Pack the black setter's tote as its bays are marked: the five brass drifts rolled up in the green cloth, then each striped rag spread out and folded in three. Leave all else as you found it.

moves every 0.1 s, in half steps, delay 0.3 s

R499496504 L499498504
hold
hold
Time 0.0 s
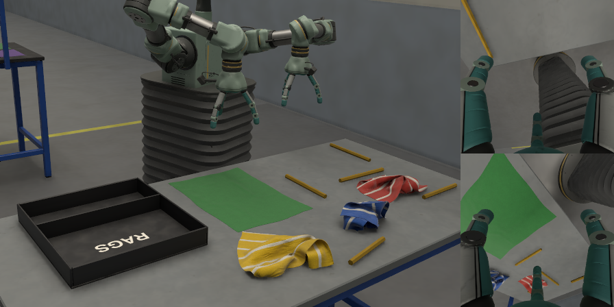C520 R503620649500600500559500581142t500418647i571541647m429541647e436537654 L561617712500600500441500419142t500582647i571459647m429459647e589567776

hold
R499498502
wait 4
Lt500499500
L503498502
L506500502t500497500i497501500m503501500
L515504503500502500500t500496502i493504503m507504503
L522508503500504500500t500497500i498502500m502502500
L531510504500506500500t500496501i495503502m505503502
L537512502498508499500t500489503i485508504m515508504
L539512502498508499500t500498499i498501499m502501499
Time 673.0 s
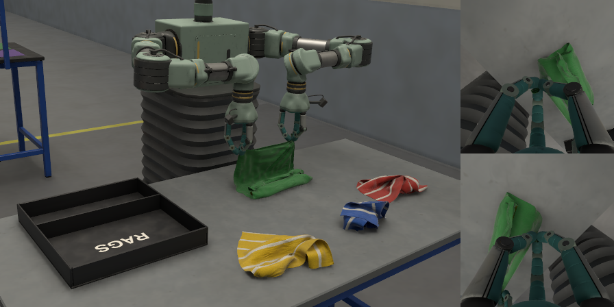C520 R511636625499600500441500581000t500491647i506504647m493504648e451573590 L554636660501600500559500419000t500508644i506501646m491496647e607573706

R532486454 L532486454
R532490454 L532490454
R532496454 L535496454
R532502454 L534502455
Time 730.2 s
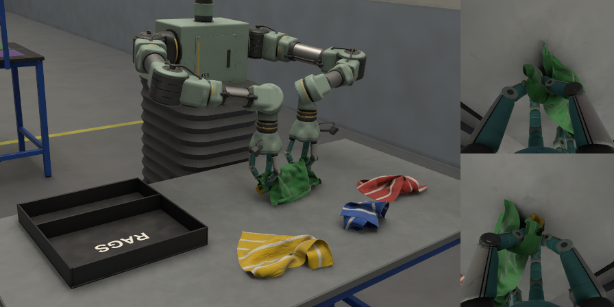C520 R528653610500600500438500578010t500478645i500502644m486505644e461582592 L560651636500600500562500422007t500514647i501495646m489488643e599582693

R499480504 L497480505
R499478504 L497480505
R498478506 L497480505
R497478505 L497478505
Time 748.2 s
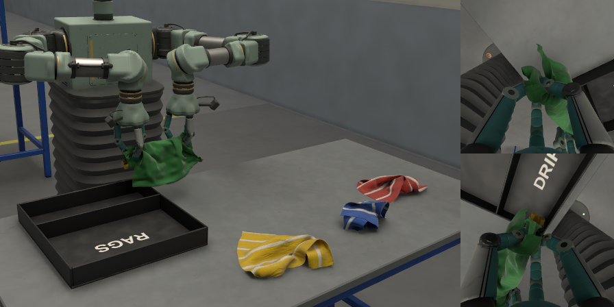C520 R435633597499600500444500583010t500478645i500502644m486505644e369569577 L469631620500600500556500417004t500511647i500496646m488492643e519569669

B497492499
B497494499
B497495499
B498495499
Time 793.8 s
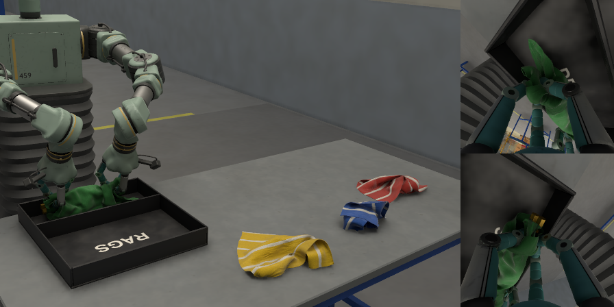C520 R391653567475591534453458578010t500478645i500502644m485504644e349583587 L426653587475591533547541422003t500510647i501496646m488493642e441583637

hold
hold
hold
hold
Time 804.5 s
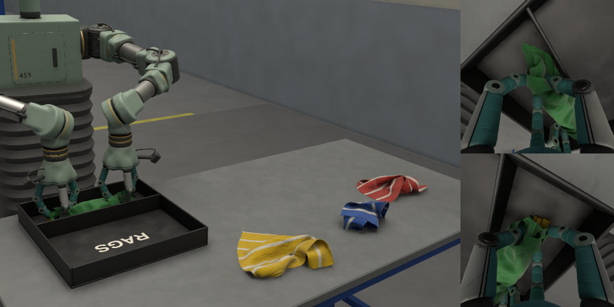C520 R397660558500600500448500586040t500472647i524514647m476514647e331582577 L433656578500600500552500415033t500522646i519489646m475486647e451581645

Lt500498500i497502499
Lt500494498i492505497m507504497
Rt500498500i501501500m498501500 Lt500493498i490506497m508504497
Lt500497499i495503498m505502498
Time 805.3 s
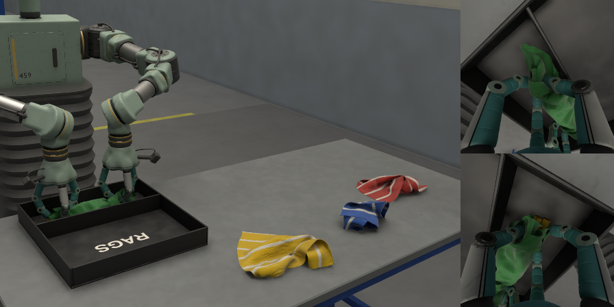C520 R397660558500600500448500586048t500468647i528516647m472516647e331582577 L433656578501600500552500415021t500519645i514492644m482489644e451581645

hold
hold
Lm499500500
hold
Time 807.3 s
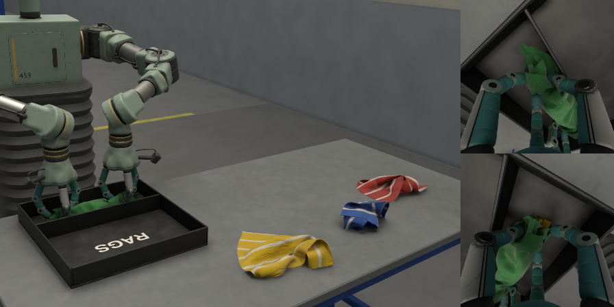C520 R397660558500600500448500586050t500467647i528517647m471517647e331582577 L433656578500600500552500414038t500527647i523487647m477486647e451581645

R493472503 L501478506499500502500m501499501
R492468502 L500474507m501498501
R491464499 L503472509
R489464498 L504470512
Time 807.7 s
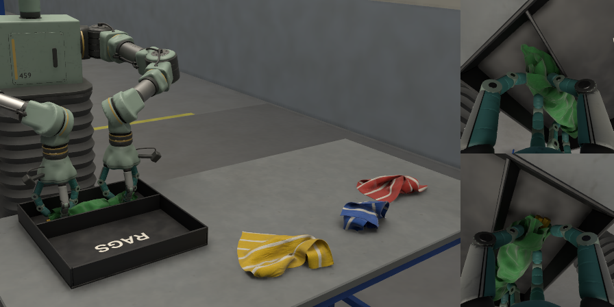C520 R397657557500600500448500586050t500467647i528517647m471517647e331580577 L433655578500600500552500415037t500527647i523487647m476488646e451580645

R488464497 L506470513
R486466496 L506470513
R486464496 L506470513
R487466494 L506470513
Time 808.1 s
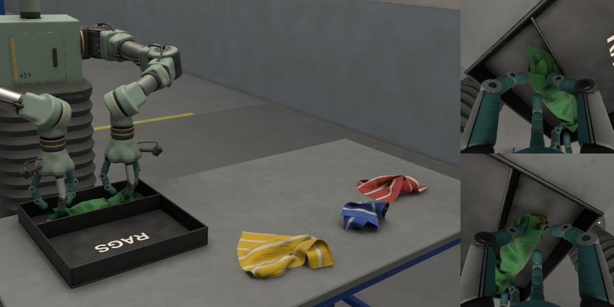C520 R396652557500600500448500586050t500467647i528517647m471517647e329577576 L434650580500600499552500414037t500527647i523487647m477487647e453577647

R489468495 L506472513
R491472496 L505474510
R491478499 L505480508
R494484498 L503486507
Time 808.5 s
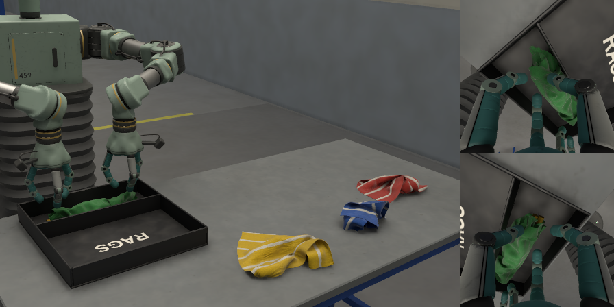C520 R394647556500600500448500586050t500467647i528517647m471517647e327574575 L435646581500600499552500414037t500527647i523487647m477487647e455575648

L501492506
hold
hold
hold
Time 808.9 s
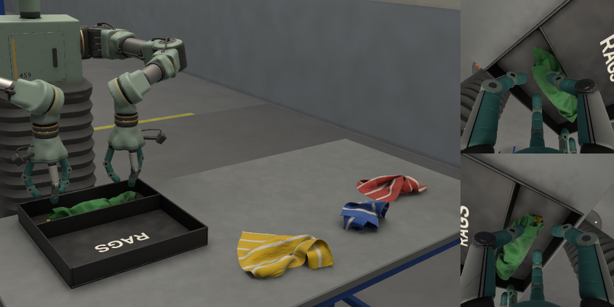C520 R393644555500600500448500586050t500467647i528517647m471517647e326572575 L436644582500600499552500415037t500527647i523487647m477487647e456573649

R499498504t500501500i500499500m501499500
R501500506i499499500
R505502508t500505498i494496498m506497498
R506504509t500504500i497498500m503498500
R510504511t500505499i494497498m506497498
R511506512t500511497i487493495m513492495
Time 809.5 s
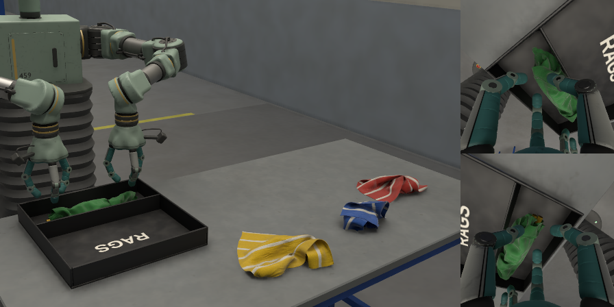C520 R393644555500600500448500586046t500469646i527515647m473516647e326572575 L436644582500600500552500414037t500527647i523487647m477487647e456573650

R513506513t500501500i499500500m501499500
R513508513t500505498i493496498m507496498
R513508513t500498502i503501503m497502503
R514508511t500501500i498499500m502499500
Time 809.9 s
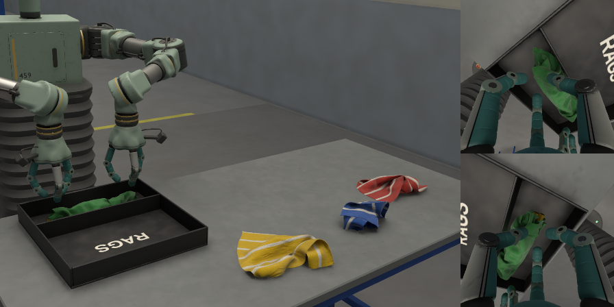C520 R395645556500600500448500586027t500477645i518511644m482510644e328572575 L436644582500600500552500414037t500527647i523487647m477487647e456573650

R514508511t500509497i489494495m511494495
R511510512t500502501i498499501m502499501
R510512511t500501502
R508516510t500499503i503501504m497501504
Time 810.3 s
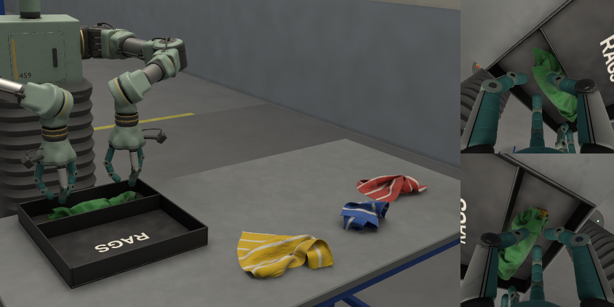C520 R398647558500600500448500586027t500477645i518510645m482510645e330574576 L436644582500600500552500414037t500527647i523487647m477487647e456573650

R506518509t500503501i499499502m501499502
R505518508t500505500m503498501
R501514506t500503498i496498498m504498498
R499510504t500509496i488493494m512493494
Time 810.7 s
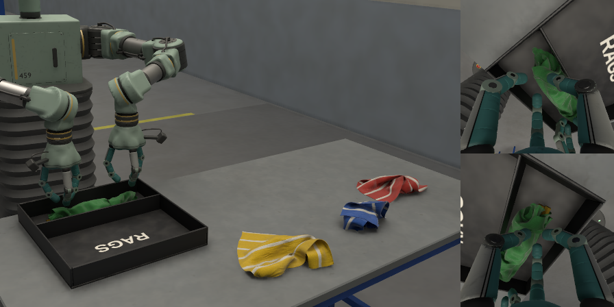C520 R400650559500600500448500586021t500480647i515509646m484509646e332575577 L436644582500600500552500414037t500527647i523487647m477487647e456573650

Rt500502499i497498498m504498498
Rt500505499i493496497m507496497
Rt500507497i491495495m510495495
Ri491495495m509495495
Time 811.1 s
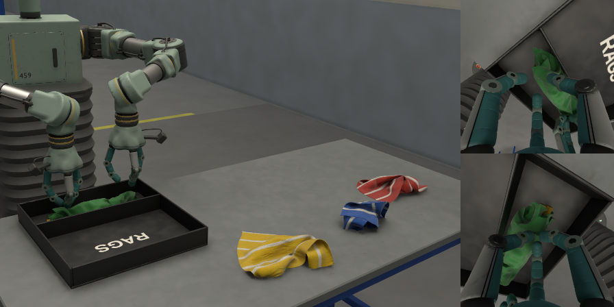C520 R400652560500600500448500586005t500488644i508505644m492504644e333577578 L436644582500600500552500414037t500527647i523487647m477487647e456573650

Rt500495503i506504504m493504504
Rm493505504
hold
hold
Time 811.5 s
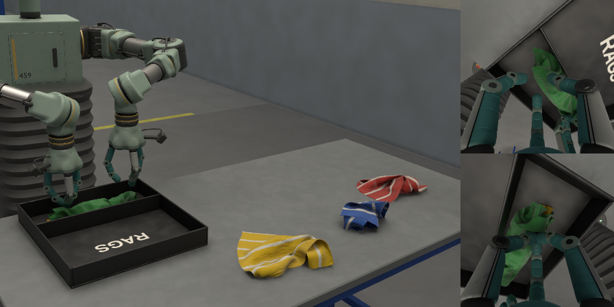C520 R400653560500600500448500586000t500491643i506503643m494502643e333578578 L436644582500600500552500414037t500527647i523487647m477487647e456573650

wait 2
R499498502
R499500502
R499502502
R498504503
R498506503
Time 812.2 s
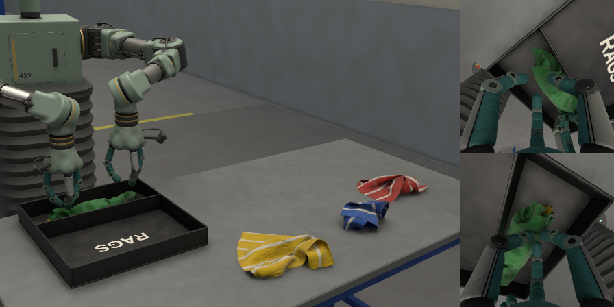C520 R400653560500600500448500586013t500485647i512507647m488507647e333578578 L436644582500600500552500414037t500527647i523487647m477487647e456573650

R498506503
R496506502
R496506502
R497506501
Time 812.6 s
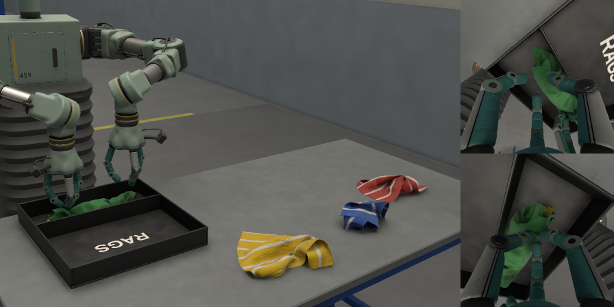C520 R401654560500600500448500586013t500485647i512507647m488507647e334578578 L436644582500600500552500414037t500527647i523487647m477487647e456573650

R499508502
R499506502
R498506503
R496506502
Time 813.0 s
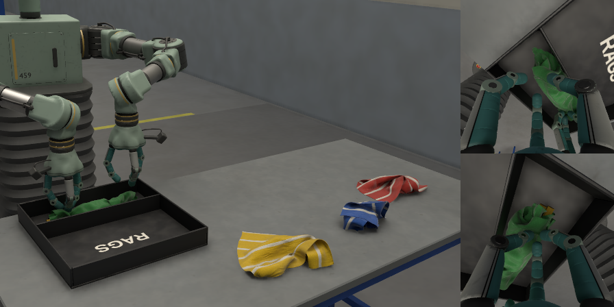C520 R400655560500600500448500586013t500485647i512507647m488507647e334579578 L436644582500600500552500414037t500527647i523487647m477487647e456573650

R496508502
R496508502
R499508502
R498496503
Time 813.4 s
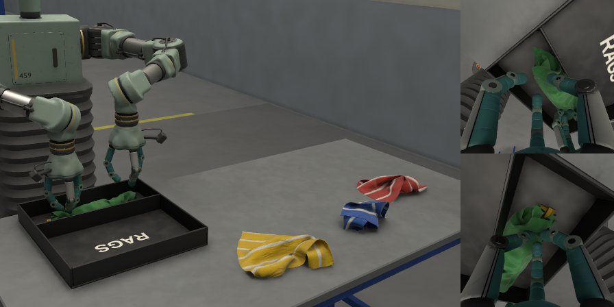C520 R401656560500600500448500586013t500485647i512507647m487507647e334580578 L436644582500600500552500414037t500527647i523487647m477487647e456573650

hold
R496496502i501501500
hold
hold
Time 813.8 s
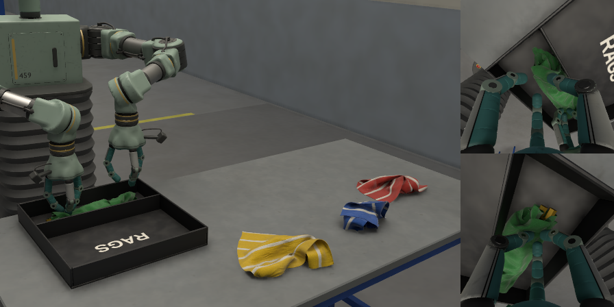C520 R401657560500600500448500586012t500485647i512507647m488507646e334581578 L436643582500600499552500414037t500527647i523487647m477487647e456573650

hold
hold
hold
hold
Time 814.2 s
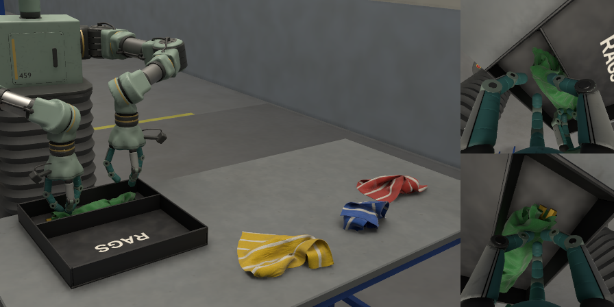C520 R400657560500600500448500586013t500486646i513507647m488507647e334580578 L436644582500600500552500414037t500527647i523487647m477487647e456573650

hold
hold
Rt500499500
hold
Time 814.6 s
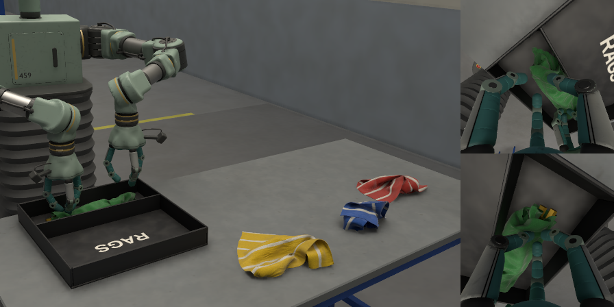C520 R400657560500600500448500586013t500486646i513508647m488507647e334580578 L436644582500600500552500414037t500527647i523487647m477487647e456573650

hold
Rt500499501
hold
hold
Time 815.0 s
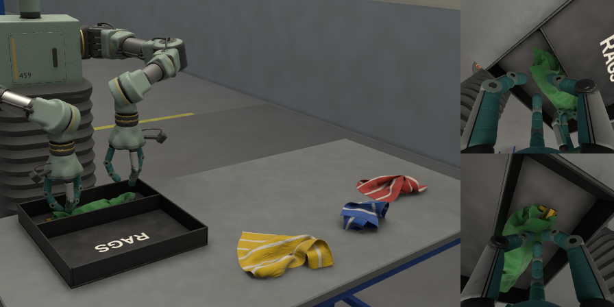C520 R400657560500600500448500586013t500486646i513508647m488507647e334580578 L436644582500600500552500414037t500527647i523487647m477487647e456573650

hold
hold
hold
Rt500498500
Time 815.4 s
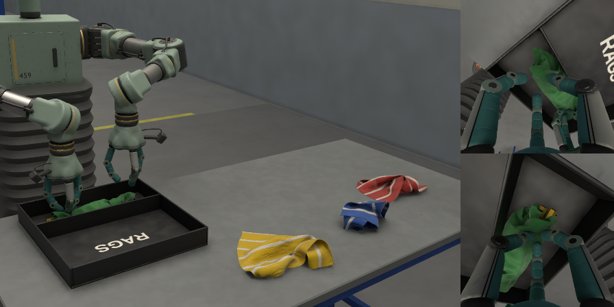C520 R400657560500600500448500586013t500486647i513508647m488507647e334580578 L436644582500600500552500414037t500527647i523487647m477487647e456573650

hold
hold
hold
Rt500499501
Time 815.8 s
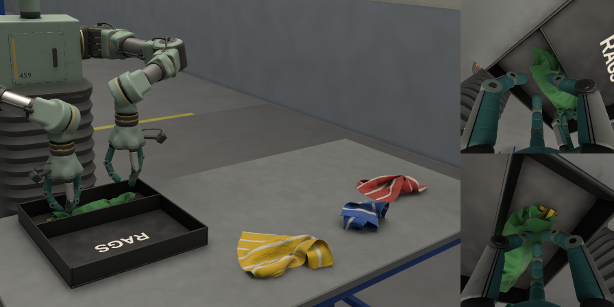C520 R400657560500600500448500586013t500486647i513508647m488507647e334580578 L436644582500600500552500414037t500527647i523487647m477487647e456573650

hold
hold
hold
hold
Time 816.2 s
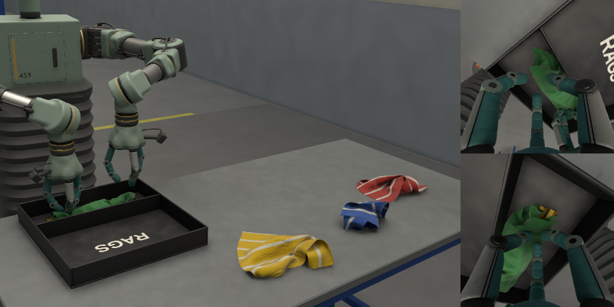C520 R400657560500600500448500586014t500485647i513508647m488507647e334580578 L436644582500600500552500414037t500527647i523487647m477487647e456573650

hold
hold
hold
hold
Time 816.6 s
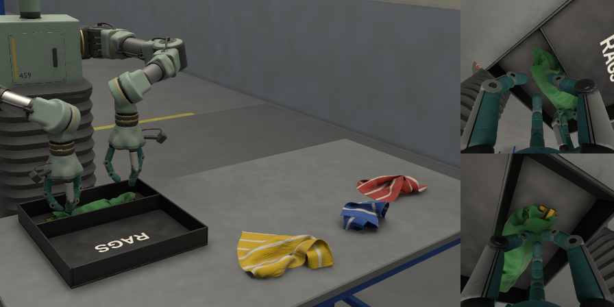C520 R400657560500600500448500586014t500485647i513508647m488507647e334580578 L436644582500600500552500414037t500527647i523487647m477487647e456573650

hold
Rt500499501
hold
hold
Rt500499500
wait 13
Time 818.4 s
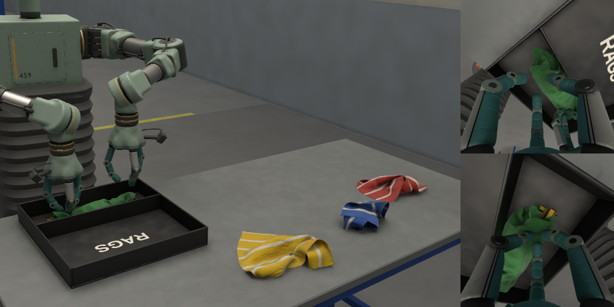C520 R400657560500600500448500586013t500485647i513508647m488507647e334580578 L436644582500600500552500414037t500527647i523487647m477487647e456573650

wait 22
R497498501
R496498499
R492498497
R491498496
R489498495
R489498495t500500501
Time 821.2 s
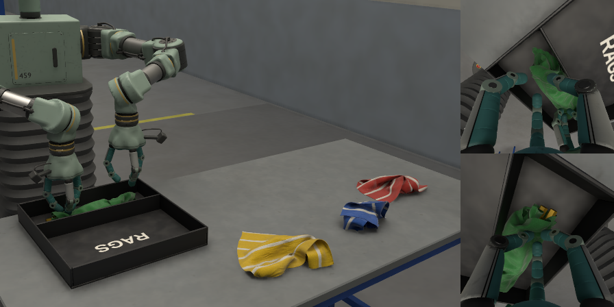C520 R400657560500600500448500586013t500485647i513508647m488507647e334580578 L436644582500600500552500414037t500527647i523487647m477487647e456573650

R487498494
R487498494
R487498494
R488498497
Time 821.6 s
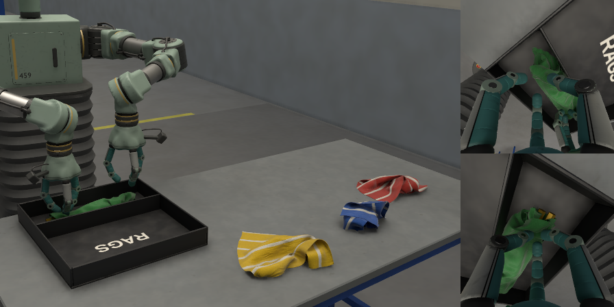C520 R399657559500600500448500585014t500485647i513508647m487507647e333580578 L436644582500600500552500414037t500527647i523487647m477487647e456573650

R488498497
R489500495t500500499
R489498495500498500500
R489498495m500500499
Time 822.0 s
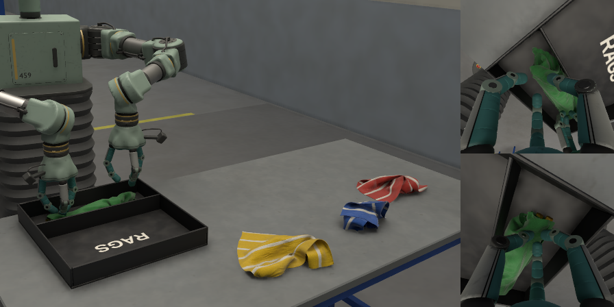C520 R397657558500600500448500586014t500485647i513508647m487507647e331580577 L436644582500600500552500414037t500527647i523487647m477487647e456573650

R489498498
R492498497m500499499
R493498500
Rm500500501
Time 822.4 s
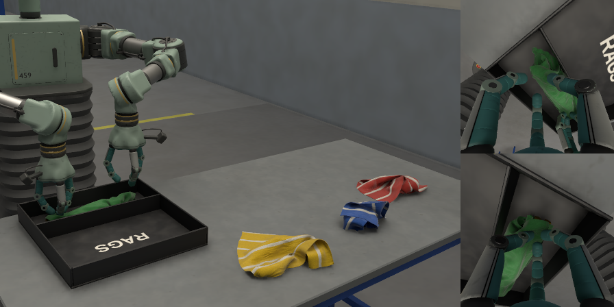C520 R396657557500600500448500585014t500485647i513508647m487508646e330580577 L436644582500600500552500414037t500527647i523487647m477487647e456573650

hold
hold
R499498502
hold
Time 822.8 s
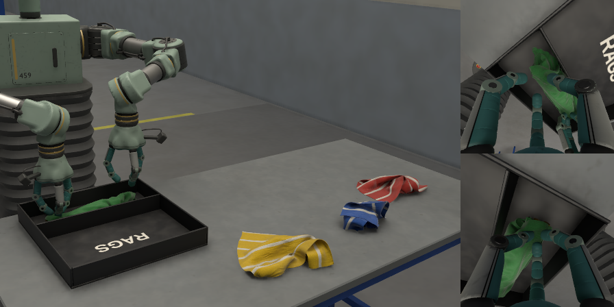C520 R395657556500600500447500585014t500485646i513508647m487507647e329580576 L436644582500600500552500414037t500527647i523487647m477487647e456573650

hold
hold
hold
hold
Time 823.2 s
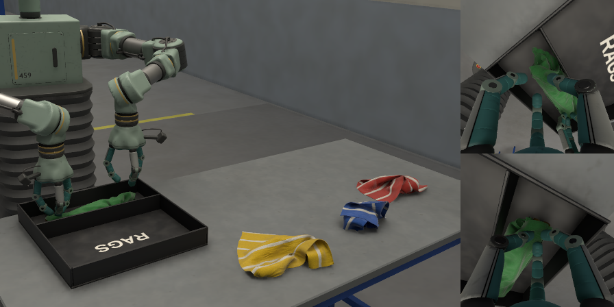C520 R395657556500600500447500585014t500485646i513508647m488508647e329580576 L436644582500600500552500414037t500527647i523487647m477487647e456573650

hold
hold
hold
hold
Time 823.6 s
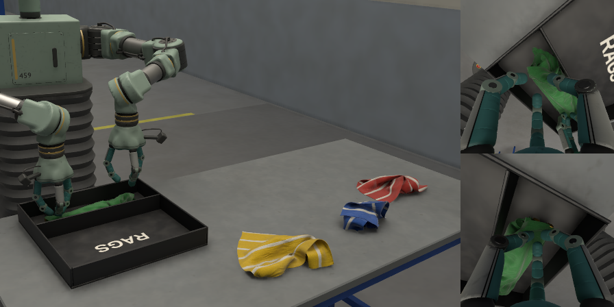C520 R395657556500600500447500585014t500485646i513508647m487508647e329580576 L436644582500600500552500414037t500527647i523487647m477487647e456573650

hold
hold
hold
hold
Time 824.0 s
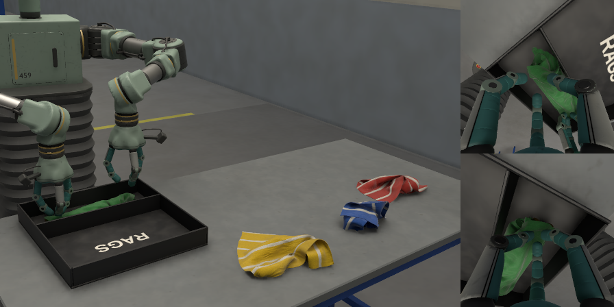C520 R395657556500600500447500585014t500485646i513508647m487508647e329580576 L436644582500600500552500414037t500527647i523487647m477487647e456573650

hold
hold
hold
hold
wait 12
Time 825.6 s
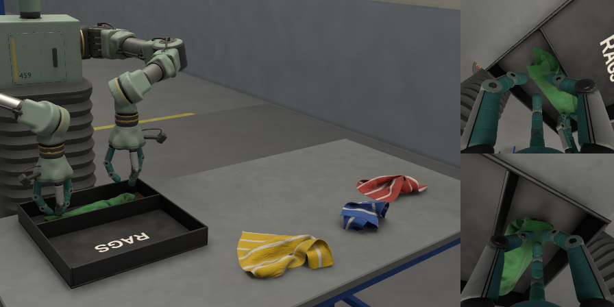C520 R395657556500600500447500585014t500485646i513508647m487508647e329580576 L436644582500600500552500414037t500527647i523487647m477487647e456573650

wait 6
R496496502
R494496501
R491498499
R491498496500502500500
R489496495
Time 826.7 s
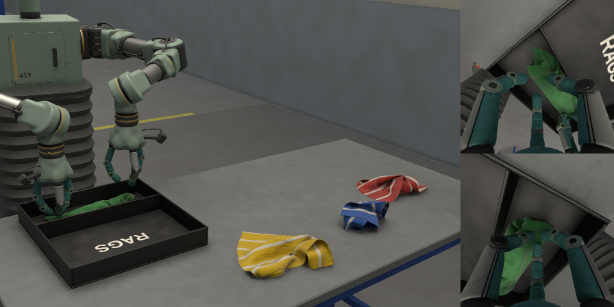C520 R395657556500600500447500585014t500485646i513508647m487508647e329580576 L436644582500600500552500414037t500527647i523487647m477487647e456573650

R489494495t500499500m499500500
R491490496
R491484499t500498500i501501500m498501500
R494478501t500499500
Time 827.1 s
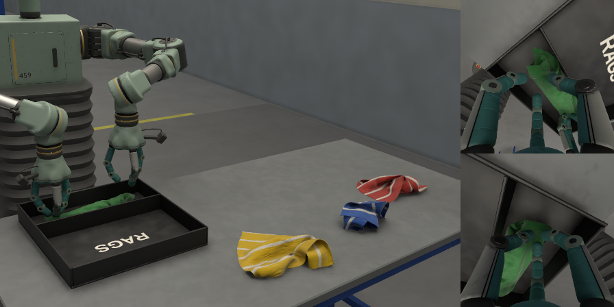C520 R394657555500600500448500586014t500485646i513508647m487508647e328580576 L436644582500600500552500414037t500527647i523487647m477487647e456573650

R494474501t500498500i503501500m498501500
R498468503t500498500i502501500
R501464503t500497500i503502500m497502500
R502458504
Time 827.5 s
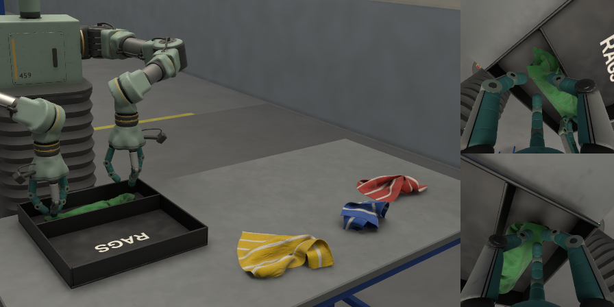C520 R393655555500600500448500586016t500484646i514508647m486508647e327579575 L436644582500600500552500414037t500527647i523487647m477487647e456573650

R503456507t500496500i503502500m497502500
R503456507i503501500
R503458507m498501500
R501466506t500499500i502501500
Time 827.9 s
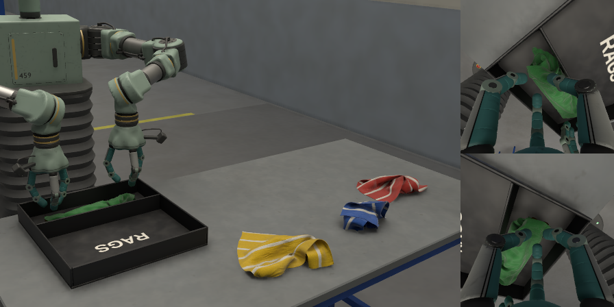C520 R393649555500600500448500586023t500481647i517510647m483510647e327576575 L436644582500600500552500414037t500527647i523487647m477487647e456573650

R499474504
R501482503
hold
hold
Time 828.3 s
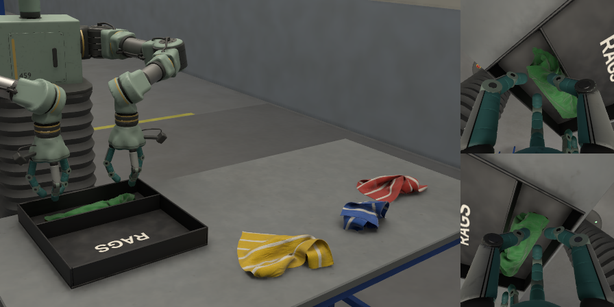C520 R394643555500600500448500586028t500478647i519511647m481511647e327571575 L436644582500600500552500414037t500527647i523487647m477487647e456573650

hold
hold
B502502500
B508508500
B516516500
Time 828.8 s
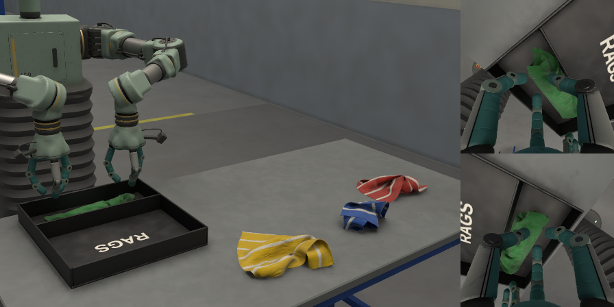C520 R394642555500600500448500586029t500478647i520511647m481511647e327570575 L436644582500600500552500414037t500527647i523487647m477487647e456573650

B524524500
B532531501
B538537501
B542541501
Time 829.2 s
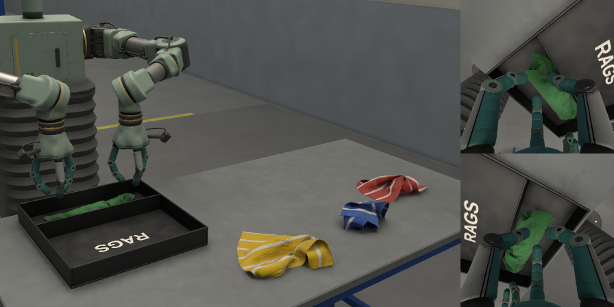C520 R401642553501600500448500586029t500478647i520511647m481511647e336571573 L443643580500600499552499414037t500527647i523487647m477487647e464573647

B544544500
B545545500
B545544501
B543542501
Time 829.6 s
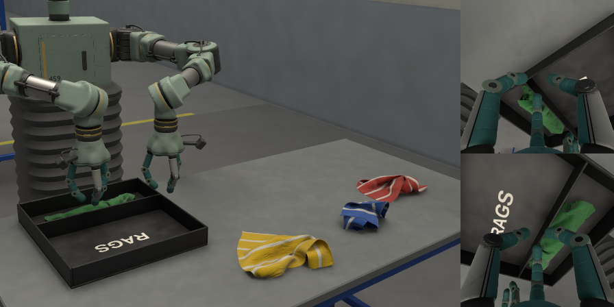C520 R424642547500600500448500585029t500478647i520511647m481511647e354571568 L465644574500600500552500415037t500527647i523487647m477487647e481573642

B539538501
B534533500
B528527500
B520520500
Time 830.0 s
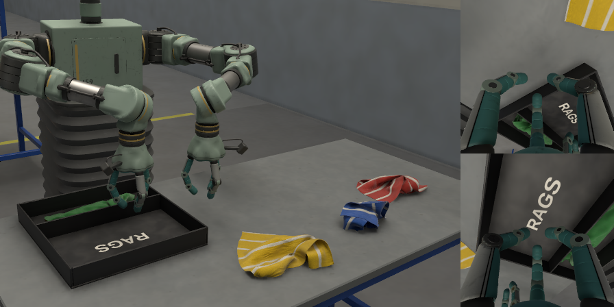C520 R450642539500600500448500585029t500478647i520511647m481511647e379570560 L491644567499600500552500415037t500527647i523487647m477487647e508573635

B511511501
hold
hold
hold
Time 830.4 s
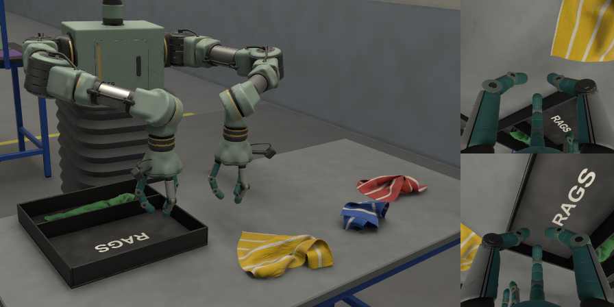C520 R465642535499600500448500585029t500478647i520511647m481511647e395570555 L506644562499600500552500415037t500527647i523487647m477487647e524572630

R499500502
hold
hold
hold
